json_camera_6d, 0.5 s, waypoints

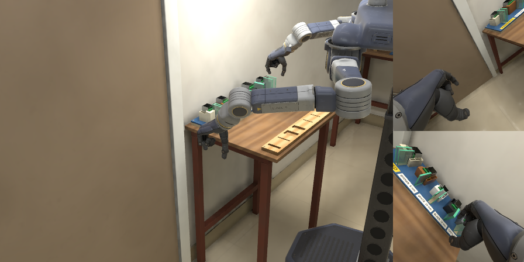R 374 -275 2004, 12 79 60, -87 -20 44, 31, tips 15 15 124, 15 78 125, 7 43 74, -10 40 66, -21 39 60. L 58 63 1380, 3 88 46, 72 30 -63, 43, tips 15 -7 125, 15 -86 125, 6 -43 74, -10 -40 66, -21 -39 59. Base. Camera 880, -3 -88 -46
{"right": {"position": [0.374, -0.275, 2.004], "rotation": [-0.473, 0.574, -0.669, -0.873, -0.202, 0.444], "gripper": 0.031, "thumb": [0.015, 0.015, 0.124], "index": [0.015, 0.078, 0.125], "middle": [0.007, 0.043, 0.074], "ring": [-0.010, 0.040, 0.066], "little": [-0.021, 0.039, 0.060]}, "left": {"position": [0.058, 0.063, 1.380], "rotation": [0.696, -0.353, 0.625, 0.718, 0.303, -0.627], "gripper": 0.043, "thumb": [0.015, -0.007, 0.125], "index": [0.015, -0.086, 0.125], "middle": [0.006, -0.043, 0.074], "ring": [-0.010, -0.040, 0.066], "little": [-0.021, -0.039, 0.059]}, "base": [0.000, 0.000, 0.000]}

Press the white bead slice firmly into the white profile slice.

{"right": {"position": [0.273, -0.251, 1.993], "rotation": [-0.454, 0.614, -0.646, -0.891, -0.309, 0.332], "gripper": 0.009, "thumb": [0.016, 0.033, 0.123], "index": [0.016, 0.059, 0.124], "middle": [0.006, 0.043, 0.073], "ring": [-0.010, 0.040, 0.064], "little": [-0.021, 0.040, 0.059]}, "left": {"position": [0.057, 0.064, 1.380], "rotation": [0.696, -0.355, 0.625, 0.718, 0.303, -0.627], "gripper": 0.043, "thumb": [0.015, -0.007, 0.125], "index": [0.015, -0.087, 0.126], "middle": [0.006, -0.043, 0.074], "ring": [-0.010, -0.040, 0.066], "little": [-0.021, -0.040, 0.059]}, "base": [0.000, 0.000, 0.000]}
